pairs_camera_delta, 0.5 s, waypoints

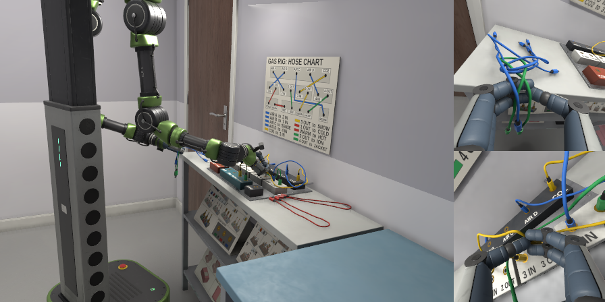R 166 69 1448, 73 48 49, 4 69 -72, 0, tips 0 -8 128, 12 3 132, -12 3 128. L -218 2 1793, 87 37 33, 33 5 -94, 0, tips 0 3 129, 12 -2 131, -12 -3 130. Base. Camera 1334, 3 -97 -24

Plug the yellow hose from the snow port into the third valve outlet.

R: position x=+0 y=+6 z=+1 grip=+1 thumb thumb_x=+0 thumb_y=+5 thumb_z=-3 index index_x=+0 index_y=-8 index_z=-5 middle middle_x=+0 middle_y=+0 middle_z=+0 | L: position x=+0 y=+0 z=+0 thumb thumb_x=+0 thumb_y=-6 thumb_z=-4 index index_x=+0 index_y=+5 index_z=-3 middle middle_x=+0 middle_y=+5 middle_z=-3 | base forward=+0 left=+0 turn_left=+0.0
